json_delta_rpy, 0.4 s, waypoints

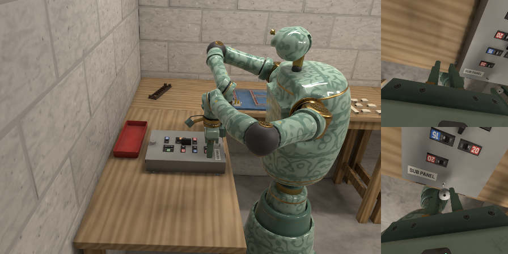R 348 -13 985, 1 0 -100, 50 -87 0, 25. L 410 192 1012, 0 0 -100, 0 -100 0, 22. Base. Camera 506 1212 1661, -2 -88 -47, -100 0 4

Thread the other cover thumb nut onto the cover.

{"right": {"position": {"x": -0.3, "y": 0.0, "z": -2.9}, "grip": 0.00}, "left": {"position": {"x": -0.3, "y": 0.0, "z": 0.1}}}
